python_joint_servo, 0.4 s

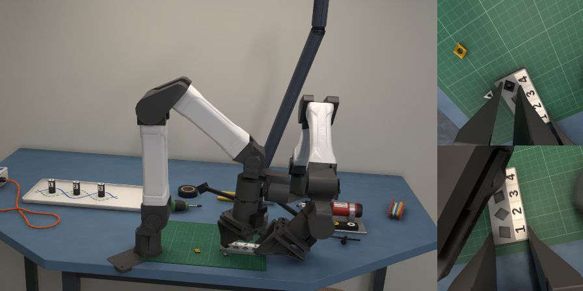R joints 132 38 91 53 125 -86, -112 88 16, 45 37 -82, 63 -78 -1, 44. L joints 138 -2 130 56 93 -42, -54 143 26, 9 0 -100, 0 -100 0, 21. Camera -878 1009 669, 67 -67 -31, -69 -72 5
right.servo_j([2.311, 0.671, 1.582, 0.924, 2.186, -1.496])
right.gripper.move(0.044)
left.servo_j([2.401, -0.043, 2.277, 0.974, 1.629, -0.735])
left.gripper.move(0.021)

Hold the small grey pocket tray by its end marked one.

right.gripper.move(0.041)
left.servo_j([2.400, -0.017, 2.275, 0.973, 1.625, -0.735])
